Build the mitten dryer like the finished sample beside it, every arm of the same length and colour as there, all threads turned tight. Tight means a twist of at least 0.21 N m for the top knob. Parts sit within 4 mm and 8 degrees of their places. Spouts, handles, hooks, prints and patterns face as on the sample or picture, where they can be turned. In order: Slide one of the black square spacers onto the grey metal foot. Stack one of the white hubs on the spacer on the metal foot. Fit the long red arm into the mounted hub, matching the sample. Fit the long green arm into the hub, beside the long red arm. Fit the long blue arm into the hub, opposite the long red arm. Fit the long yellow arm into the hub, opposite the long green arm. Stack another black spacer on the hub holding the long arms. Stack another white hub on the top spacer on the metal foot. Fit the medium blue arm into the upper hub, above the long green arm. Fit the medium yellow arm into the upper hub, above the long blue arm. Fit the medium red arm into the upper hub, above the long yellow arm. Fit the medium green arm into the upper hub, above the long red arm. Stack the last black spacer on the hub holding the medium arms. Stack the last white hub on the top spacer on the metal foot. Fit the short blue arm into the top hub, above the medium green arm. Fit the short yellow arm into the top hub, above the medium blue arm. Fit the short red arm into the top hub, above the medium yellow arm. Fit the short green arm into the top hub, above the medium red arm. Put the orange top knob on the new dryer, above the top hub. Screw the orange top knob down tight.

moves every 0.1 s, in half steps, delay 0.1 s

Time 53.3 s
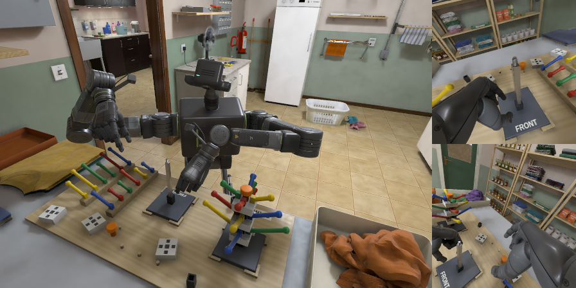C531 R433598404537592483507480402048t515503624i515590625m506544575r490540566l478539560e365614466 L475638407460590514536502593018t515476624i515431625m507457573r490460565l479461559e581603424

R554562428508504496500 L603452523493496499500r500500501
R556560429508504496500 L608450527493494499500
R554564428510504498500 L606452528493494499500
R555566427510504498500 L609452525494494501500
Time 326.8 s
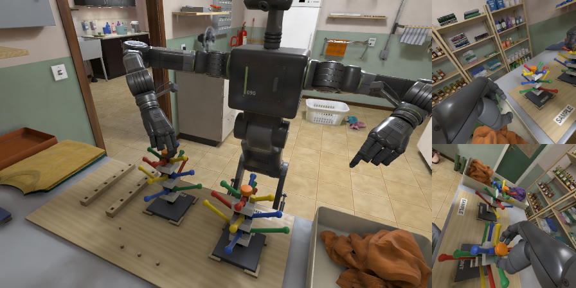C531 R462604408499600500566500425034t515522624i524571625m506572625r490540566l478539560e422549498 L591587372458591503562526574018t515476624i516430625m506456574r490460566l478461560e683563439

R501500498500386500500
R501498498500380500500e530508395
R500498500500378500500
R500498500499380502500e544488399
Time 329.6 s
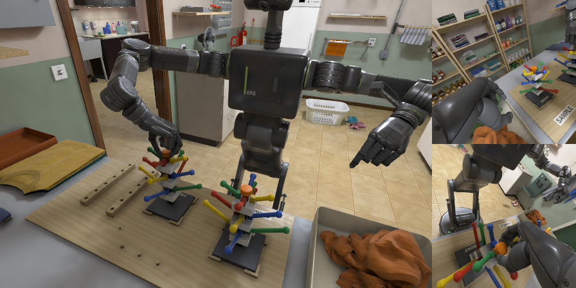C531 R462604407499600500600501507023t514529624i524567625m506566625r490540559l479539554e428543476 L591587371458591503562526574018t515476624i516430625m506456574r490460566l478461560e683564439

R502498504498610499500t503506498i499497499m500498499l500501498e483474587
R502498504498600499500t503507498i499496499m500497499
R500498503498588499500t503511498i499494499m500495499r499501499l500501499e502456551
R502498501498574499500t504516496i499492498m500493497r499502500
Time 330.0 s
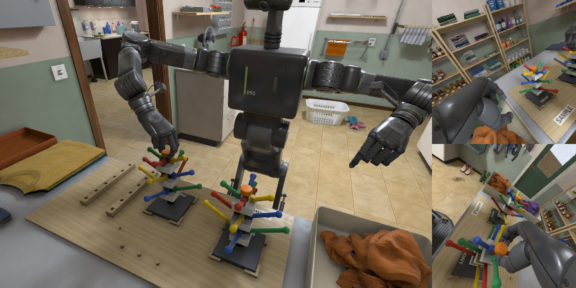C531 R462604408500600501575501434024t514528624i524567625m506567625r491541557l479540552e424538494 L591587371458591503562526574018t515476624i516430625m506456574r490460566l478461560e683564439

R502498501499564502500t504522493i498489497m500490496
R503498503499558502500t504520494m500491496r500502499
R503498503500558500500t504517495i499491498m500492498e513468500
R503500503500560500500t504516496m500493498l500501499e500500500
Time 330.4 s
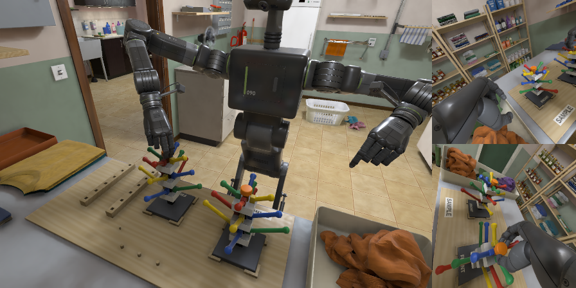C531 R462604408500600500536500407023t514528624i523567625m506566625r490543557l478541551e426528498 L591587371458591503562526574018t515476624i516430625m506456574r490460566l478461560e683564439

R502500501502562501500t504514496i499492498e491524495
R502498501499560502500t505512497i499493498m500494498e489536488
R502500501500572500500t504510498i499494499m500495499e490542474
R502500501500594500500t504509498i499495499m500496499e502534442
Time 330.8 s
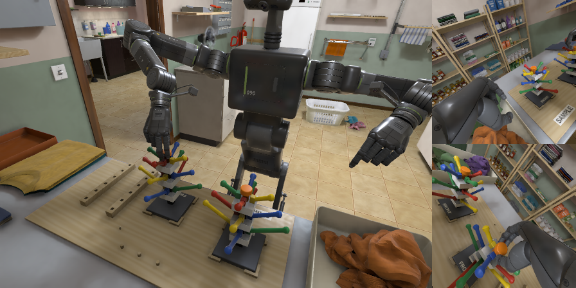C531 R462604408500600500494500400023t514528624i524567625m506566625r490543556l478542551e425531497 L591587371458591503562526574018t515476624i516430625m506456574r490460566l478461560e683563439

R503500500502612501500t503508498
R501500498500620503500t503507499i499495499m500497499
R501500498502620501500t503506499i499496499r500500501l501500501e551476384
R501500498502620501500r500499501l501499501
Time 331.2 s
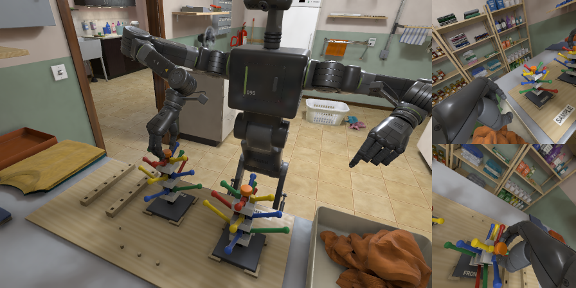C531 R462604408501600500429500430024t515527624i524567625m506566625r490543556l478542550e428533482 L591587372459591503562526574018t515476624i516430625m506456574r490460566l478461560e683563439

R501500498502620501500t503506499m500498499r500499502e560484399
R500500500502614501500l500499501
R498500499502600501500e542506436
R498500499502572501500t503507498l500500501e536496457
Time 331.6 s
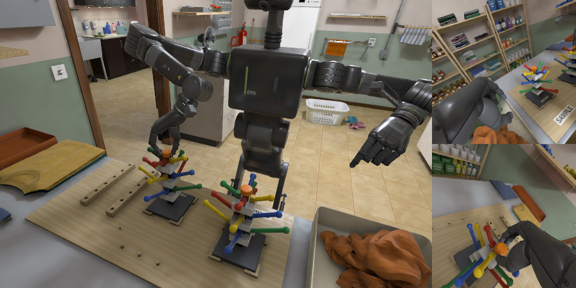C531 R463604408501600499400501505025t515527624i523567625m506566625r490542557l478541552e439531463 L591587371458591503562526574018t515476624i516430625m506456574r490460566l478461560e683563439

R500500500502542501500t502508498i499496499m500497499e529482475
R499498502500520500500t502509498i499495499m500496499r500500499l501500500
Rt503512497i499494498m500495498l500501499
R497500500t503514496i499492498m500494498
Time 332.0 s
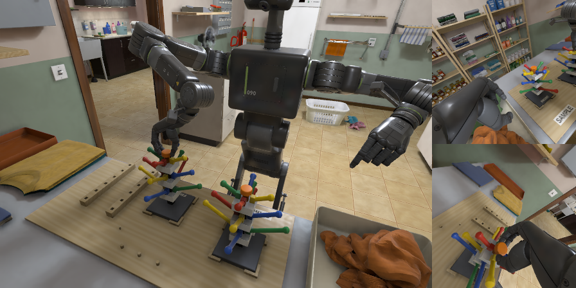C531 R463604408500600499409500541024t515527624i523567625m506566625r490542558l478541552e444529457 L591587371458591503562526574018t515476624i516430625m506456574r490460566l478461560e683563439

Rr500501499
Rt503515496m500494498
Ri499492498
Rt501508498i499495499m500496499
R497498500500502500500t500501500i500499500m500499500r500499500
Rt500499500i500501500m500501500
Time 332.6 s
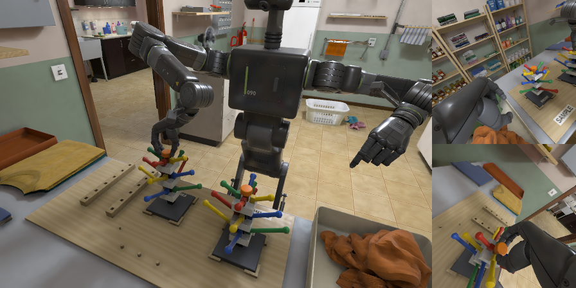C531 R463604408500600500409500541024t515528624i523567625m506566625r490543556l478542551e444529457 L591587371458591503562526574018t515476624i516430625m506456574r490460566l478461560e683563439

Rt500499500i500502500m500502500
R499500502500490500500t501498500i500503500m500503500
R499500502500476500500
R499500502500452500500t500498500i500501500m500502500
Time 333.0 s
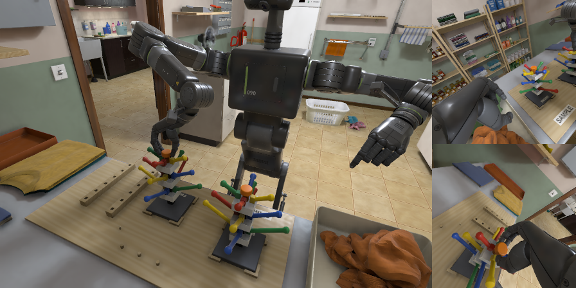C531 R463604408500600500407500537029t515525624i523570625m506569625r490542557l478542551e444529457 L591587371458591503562526574018t515476624i516430625m506456574r490460566l478461560e683563439

R497498503500422500500t500498500r500499502l500499501e477484541
R497498503500398500500m500501500l501497503
R497498503500386500500i500501500m500501500r500499506l500499503e454492578
R497498503500382500500t500499500l501499506
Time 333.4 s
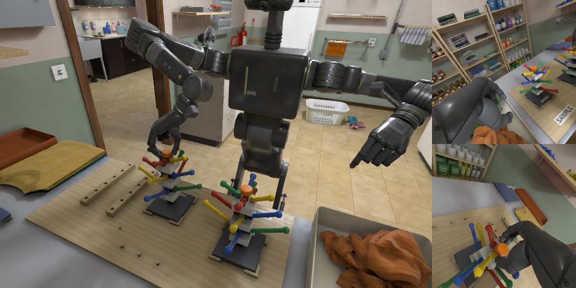C531 R463604407500600500402500481032t515523624i523570625m506570625r490541558l478540553e439527465 L591587371458591503562526574018t515476624i516430625m506456574r490460566l478461560e683564439

R500498503500378500500l501499504e443518606
R499500502500382500500r500500502l501499504e449526609
R499500502500390500500r500500502
R497498500498398499500e473522586
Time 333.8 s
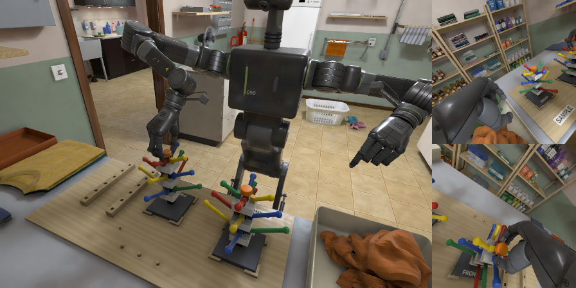C531 R463604408500600501449500414033t515523624i523571625m506571625r490541563l479539558e428530485 L591587371458591503562526574018t515476624i516430625m506456574r490460566l478461560e683563439

R497498500498412499500r500500502l500500501
R497498500498422499500
R497500500500430500500r500499501
R497498497498432499500e490532515
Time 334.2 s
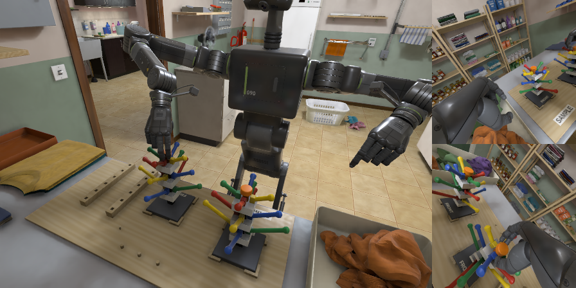C531 R463604408500600500508500400033t515523624i523571625m506571625r490541565l479539559e424534498 L591587372458591503562526574018t515476624i516430625m506456574r490460566l478461560e683564439

R497498497498432499500e486552507
R496500499500430500500e487562497
R497500500500428500500e491566482
R499500502500418500500e494574469
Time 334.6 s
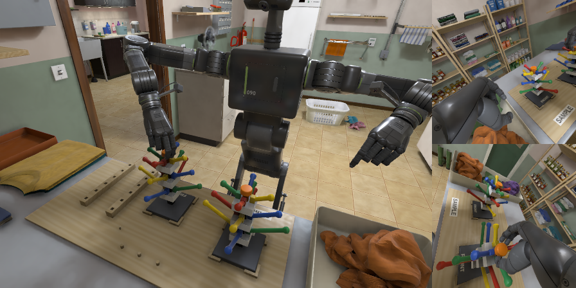C531 R462604408500600500553500416033t515523624i523571625m506571625r490540566l479539560e422542500 L591587371458591503562526574018t515476624i516430625m506456574r490460566l478461560e683563439

R499500502500406500500
R498500499500394500500
R500498497499386502500
R501498498499380502500
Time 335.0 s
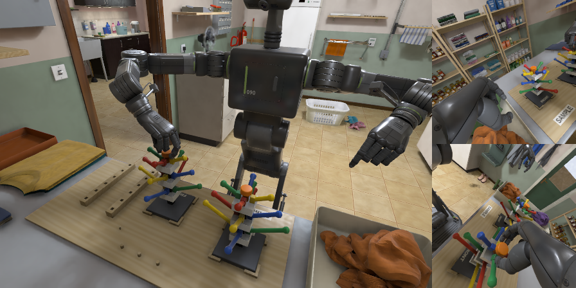C531 R462604408500600500595500468033t515523624i523571625m506571625r490540566l479539560e423553490 L591587372459591503562526574018t515476624i516430625m506456574r490460566l478461560e683563439

R501498498500378500500e541500394
R500500500500376500500e548486395
R500498500500378503500
R499498502500382503500e553470420
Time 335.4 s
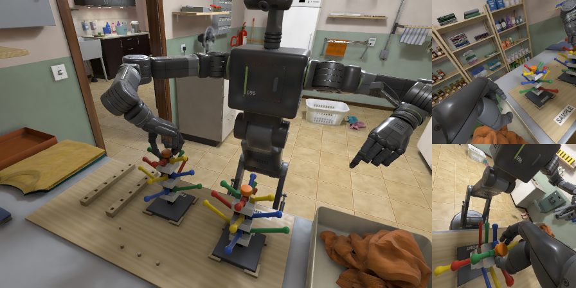C531 R463604408501600500586499551033t515523624i523571625m506571625r490540566l479539560e430554469 L591587371459591503562526574018t515476624i516430625m506456574r490460566l478461560e683563439

R500498500500386503500e554442431
R496496502500404503500e544440453
R497496503500432503500e529458475
R496500505499462502500
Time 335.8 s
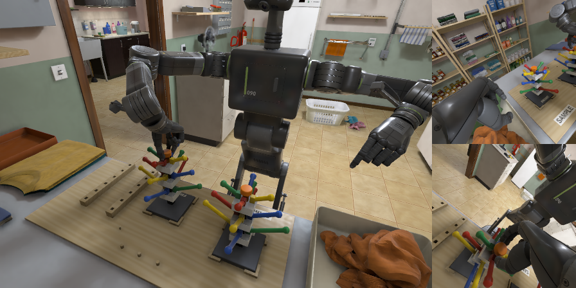C531 R463604407500600500530500595033t515523624i523571625m506571625r490540566l479539560e440546455 L591587371458591503562526574018t515476624i516430625m506456574r490460566l478461560e683564439

R496500502499484502500
hold
hold
hold
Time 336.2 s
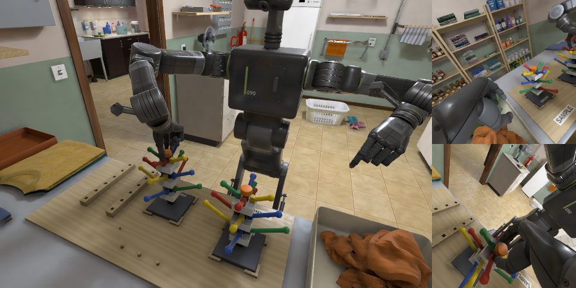C531 R462604407500600500519500598033t515523624i523571625m506571625r490540566l479539560e442544454 L591587371458591503562526574018t515476624i516430625m506456574r490460566l478461560e683563439

R500498503500504500500t500503500i500497500m500497500
Rt500505500i500495500m500496500
R497498503501506498500m500496500
R499498502501508498500t500509498i500496499m500497499l500500499
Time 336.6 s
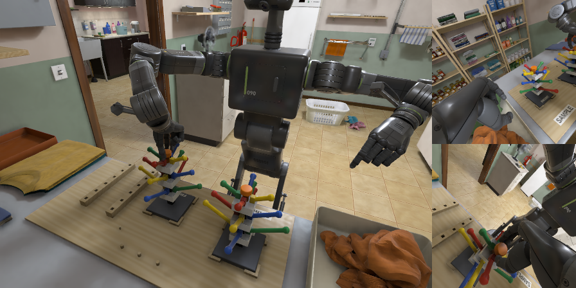C531 R463604408500600500521500598028t515525624i524568625m506568625r490540566l479539560e442544454 L591587371458591503562526574018t515476624i516430625m506456574r490460566l478461560e683563439

R499498502500520500500t502522493i499491497m500491496r500500498l500500498e497498503
R499500502497538500500t504533487i498485495m500486494r500500497l501500497
R497498503498566499500t504529489i498486496m500488495e477502528
R499498504498592499500i498485496m499487496r500500497l501501497
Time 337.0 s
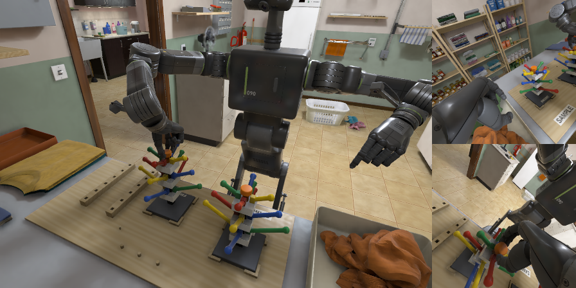C531 R463604407500600500540500592023t515529624i524567625m506566624r490540563l479539557e441544455 L591587371458591503562526574018t515476624i516430625m506456574r490460566l478461560e683564439

R499498504500610500500t504526491i498486496m499488496r500500497e456502560
R499498504500618500500t503522493i498489497m499490497l500500498
R499498504500620500500t503517495i498492498m500494498r500500497l500500498e449496593
R499498504498622499500t503512497i499495499m500496499l500500498e452490605
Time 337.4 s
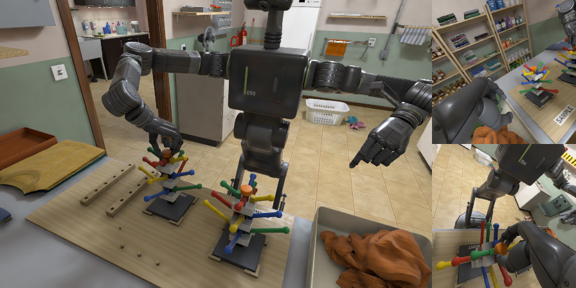C531 R462604407499600500593500538023t514528624i524566625m505565624r491540560l479540555e433544466 L591587371458591503562526574018t515476624i516430625m506456574r490460566l478461560e683564439

R499498504498622499500t502509498i499496499m501498499r500501497l500501498
R499500504498620499500t502506499i500497500m501499500l500501498e470482602
R500500503498610499500t502505499i500498499r499501499
R500498503498598499500t503506499i499497499r499502499
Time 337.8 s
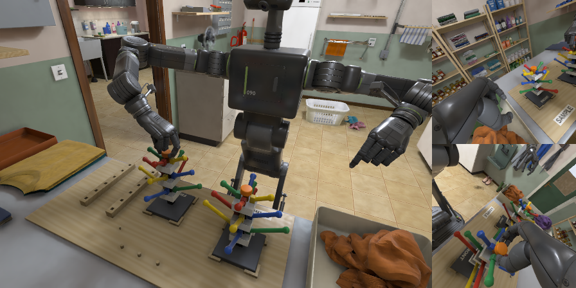C531 R462604408500600501590500456025t514527624i524567626m506567625r491541557l479541552e425542487 L591587371458591503562526574018t515476624i516430625m506456574r490460566l478461560e683563439

R500500503500588500500t503507499i499496499m500497499l500501500e500462550
R502500501499576502500t503509498i499495499m500496499
R503500503499564502500t503512497i499493498m500495498r500501499l500501500
R503500503500562500500l500500499e511460509
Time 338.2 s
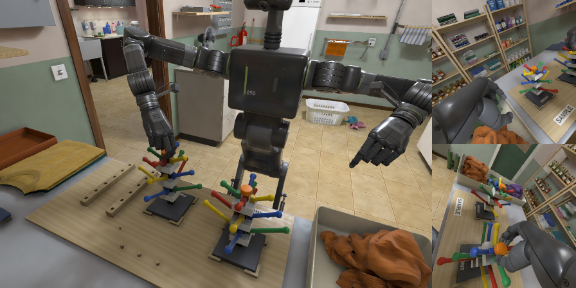C531 R462604408500600500550500413024t515527624i524567625m506566625r490542557l478542552e424535497 L591587371458591503562526574018t515476624i516430625m506456574r490460566l478461560e683564439

R502500501500562500500t503511497i499495498e505482504
R503500503502562501500i499495499e497510497
R502500501499564502500t504512497i499494499e491528495
R502500501499566502500t504516495i499492498m499492497e491538482
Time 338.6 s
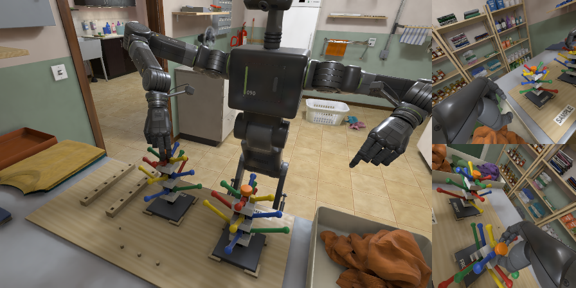C531 R462604408501600501507501400024t514528624i524567625m506567625r490543556l478542551e425531499 L591587371458591503562526574018t515476624i516430625m506456574r490460566l478461560e683563439

R502500501500582503500i499491498e495542459
R500500500502602501500t504515496
R501500498500616500500
R501500498500620503500
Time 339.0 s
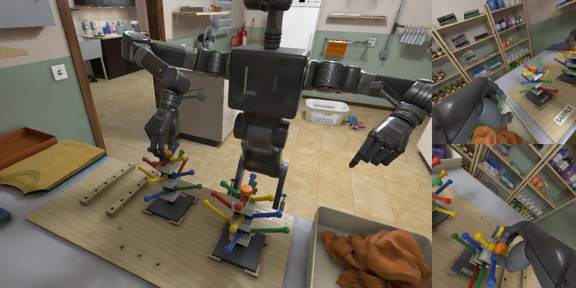C531 R462604408501600500447501415023t516528624i524567625m506566624r490543556l478542551e424538491 L591587372459591503562526574018t515476624i516430625m506456574r490460566l478461560e683564439

R501500498502622501500m500494498e554476381
R501500498502620501500
R500500500502618501500t502514496i499492498e556490407
R500500500502610501500t502513497i499493498m500495499e556484422
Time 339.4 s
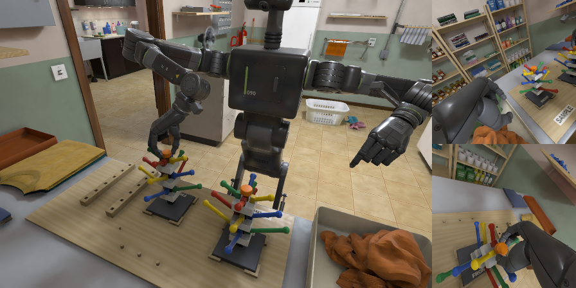C531 R463604408501600499401501484023t516528624i524567625m505566624r490543556l478542551e434535469 L591587371458591503562526574018t515476624i516430625m506456574r490460566l478461560e683564439

R500500500502588501500e551470444
R497498500502562501500t503512497e538476464
R497500500502534501500t503511497
Rt503510497i499494498m500495498
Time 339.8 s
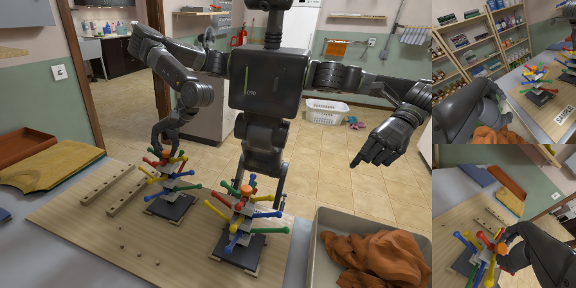C531 R463604408500600500408500539024t515528624i524567625m506566625r490543556l478542551e443530458 L591587371458591503562526574018t515476624i516430625m506456574r490460566l478461560e683563439

Rm501496499
Rt502511497
Rt502515496i498492498m500494498
Rt501510498i499495499m500496499
R497498500500502500500t500502500i500499500m500499500
Rt500499500i500501500m500501500
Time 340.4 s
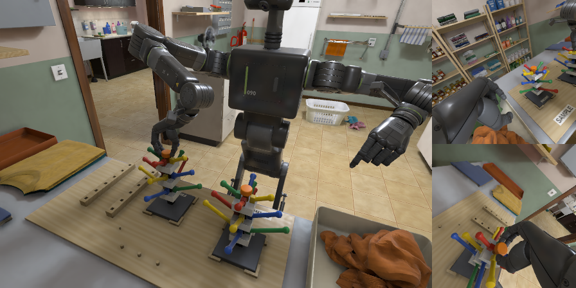C531 R463604408500600500409500541024t515527624i524567625m506566625r490543556l478542551e444530457 L591587371458591503562526574018t515476624i516430625m506456574r490460566l478461560e683563439

Rt500498500i500502500m500502500
R499500502498492499500t501498500i500502500m500502500
R499500502500478500500i500502500m500502500
R499498502500458500500i500501500m500502500e490488518
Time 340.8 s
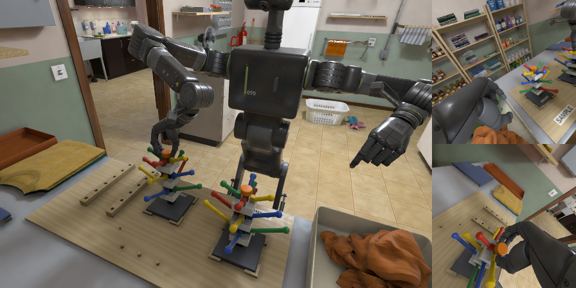C531 R463604408500600500408500538029t515525624i524569625m506568625r490543556l478542551e444530457 L591587371458591503562526574018t515476624i516430625m506456574r490460566l478461560e683563439

R499498502500430500500t500499500r500500501l500500501
R497498503500406500500t499498500m500502500r500499502l500499504
R499500504500392500500i500501500r500498506l501497504e456492572
R497498503500388500500r500499504l500499504
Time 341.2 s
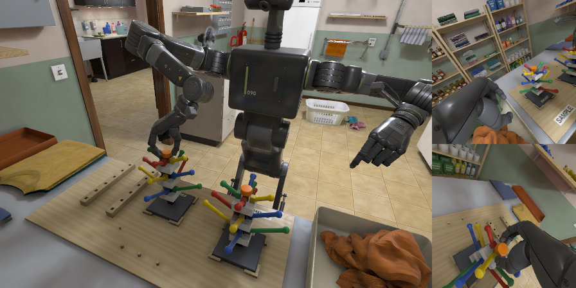C531 R463604408500600500401500486031t516524624i524570625m506570625r490542558l478541553e439529464 L591587371458591503562526574018t515476624i516430625m506456574r490460566l478461560e683563439

R497498503500386500500l500500502e448510597
R497500503500386500500r500498503l501500502
R499500502498388499500r500498504l501500502e457524605
R499500502498392499500
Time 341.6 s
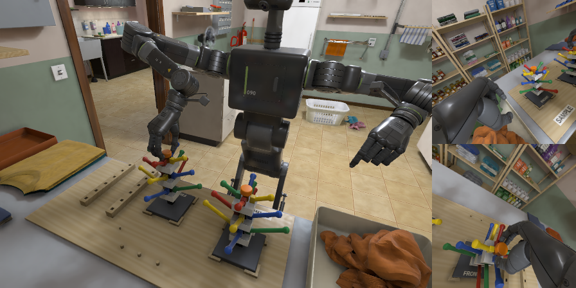C531 R463604408500600501441500419033t515523624i524571625m506571625r490540562l478540556e429530482 L591587371458591503562526574018t515476624i516430625m506456574r490460566l478461560e683563439

R497498500498406499500r500500502l500500502
R497498500501416498500r500501501
R497498500501424498500r500501501e496506527
R497498497498428499500l500500501
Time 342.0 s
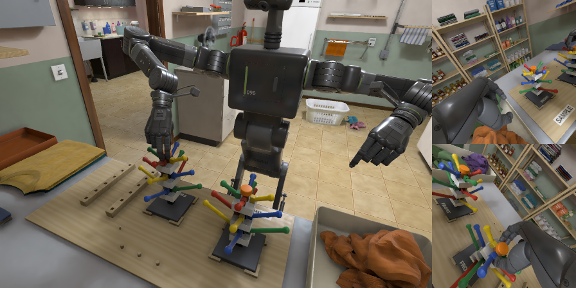C531 R463604408500600501504501400033t515523624i524571625m506571625r490540565l478539558e424535498 L591587372458591503562526574018t515476624i516430625m506456574r490460566l478461560e683563439

R497498497497430500500e490538510
R497500497497430500500e486564501
R497500500500424500500e489566488
R497500500500418500500e494564472
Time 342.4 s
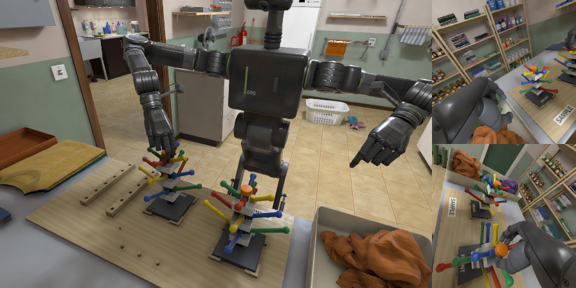C531 R463604408500600500551500414033t515523624i524571625m506571625r490540566l478539559e422541500 L591587371458591503562526574018t515476624i516430625m506456574r490460566l478461560e683563439

R500498500500408500500e500558453
R500500500500398500500
R500498500500392500500
R500502500500392500500
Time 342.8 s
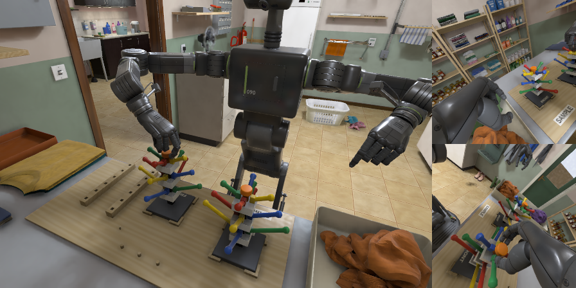C531 R462604408500600500593500464033t515523624i524571625m506571625r490540566l478540559e422553491 L591587371459591503562526574018t515476624i516430625m506456574r490460566l478461560e683563439

R500500500500406500500e528500416
R500498500500432500500
R499496502499458502500
hold
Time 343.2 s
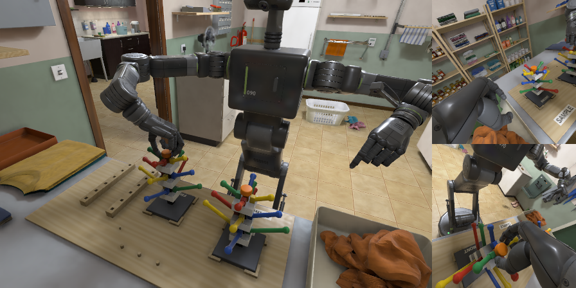C531 R463604408501600500598499521033t515523624i524571625m506571625r490540566l478540559e428554475 L591587371458591503562526574018t515476624i516430625m506456574r490460566l478461560e683563439

hold
hold
R499498502500500500500
Rt500502500i500499500m500498500
R498500499500502500500t500505500i500496500m500496500
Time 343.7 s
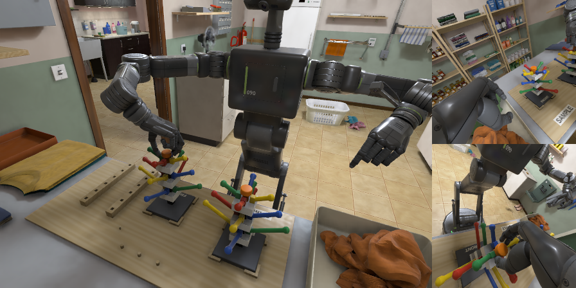C531 R463604408500600500597500526033t515523624i524571625m506571625r490540566l478540559e428554473 L591587371458591503562526574018t515476624i516430625m506456574r490460566l478461560e683563439

R498500499500504500500m500496500
R497500500500506500500t500504500i500496500m500496500
R499498502500508500500t500499500i500496500m500496500
R499498502500518500500t499500500i500501500m501500500
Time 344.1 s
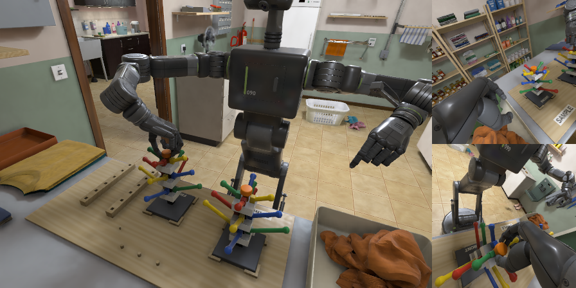C531 R462604407500600500597500523027t515526624i524568625m506567625r490540566l478540559e428554473 L591587371458591503562526574018t515476624i516430625m506456574r490460566l478461560e683563439

R499500502500534500500t501514497i499495499m500494498r500500499l501500499
R497500503500564500500t503530490i498488496m499488495r500500497l501500498
R497500503500590500500t505540482i497481493m499482491e473490579 Le500502500
R497500503500606500500r500500497l501500497
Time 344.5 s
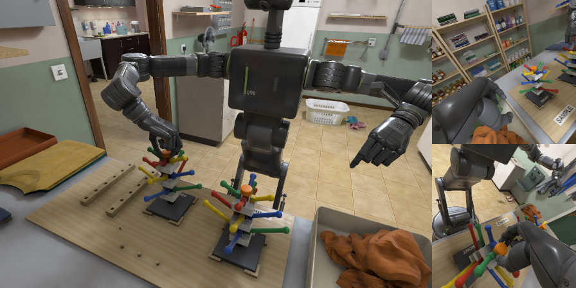C531 R462604407500600500600500498024t514528624i524566625m506566625r490540565l479540558e426554479 L591587371458591503562526574018t515476624i516430625m506456574r490460566l478461560e683563439

R500498503500610500500t506538482i497480493m499481491r500500497e482476584
R502498501498604499500t507537483l500500498
R500498500498592499500r500500497l500500498
R500498500498582499500l500500498e499476533
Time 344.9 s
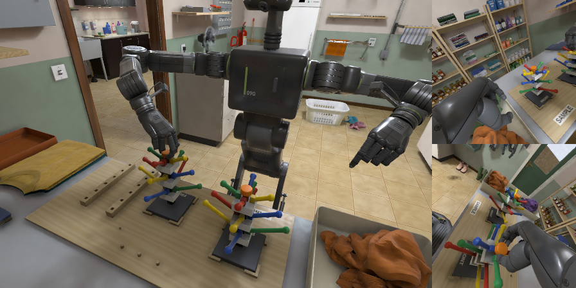C531 R462604408500600501572501431022t513529624i524566625m505566625r490540561l479540555e422550496 L591587372458591503562526574018t515476624i516430625m506456574r490460566l478461560e683564439

R500500500500580500500
R500500500500578500500r500501497l500501498
R500500500500578500500e499508494
R500500500500584500500e499530476
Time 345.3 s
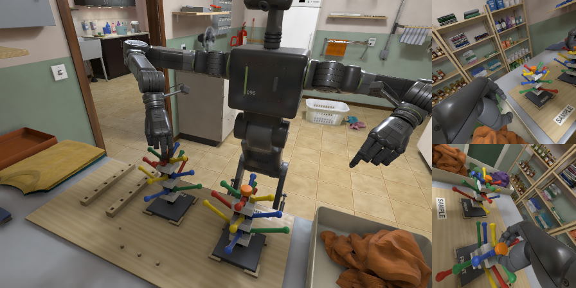C531 R462604408500600500524500403021t513529624i524566625m505566625r490540559l479540553e421546501 L591587371458591503562526574018t515476624i516430625m506456574r490460566l478461560e683564439

R498500499500596500500t510537483r499501499l500501499
R498500499500588500500
R498500499500566500500
R497498500500540500500t512537482r500502499
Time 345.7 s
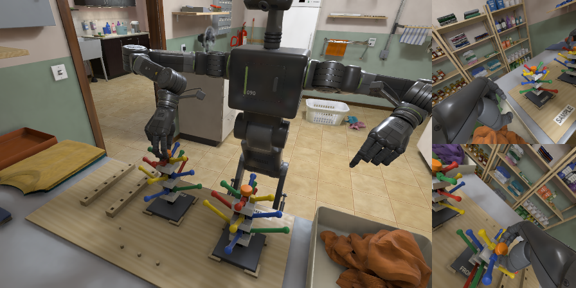C531 R463604408500600500464500407021t511529624i524565625m505566625r490541557l478541552e422550493 L591587371458591503562526574018t515476624i516430625m506456574r490460566l478461560e683564439

hold
hold
R497498500500504500500
R497498500500512500500
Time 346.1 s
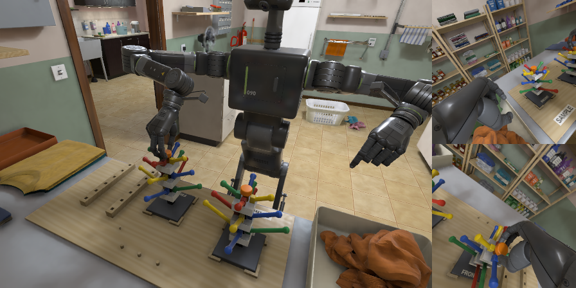C531 R463604408500600500449499414021t511530624i524565625m505566625r490543556l478541551e423550489 L591587371458591503562526574018t515476624i516430625m506456574r490460566l478461560e683564439

R497498500501524498500t514537482i497480493l500500499
R497500500503544500500
R497500500502562501500
R498500499500570500500
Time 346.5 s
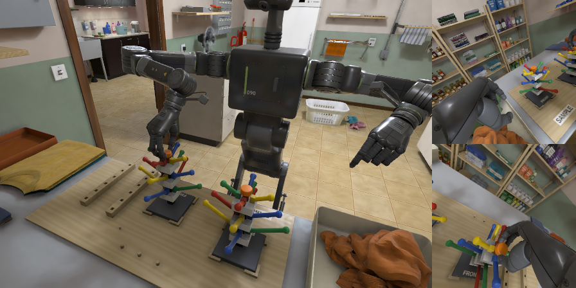C531 R463604408500600500436500423020t511530624i526565625m505565625r490543556l478542551e424549485 L591587371458591503562526574018t515476624i516430625m506456574r490460566l478461560e683564439

R498498499500568500500t515537482i494480492e528492435
R498498499500556500500 Le500500500
R497498500502538501500t518537482
R496498502500520500500
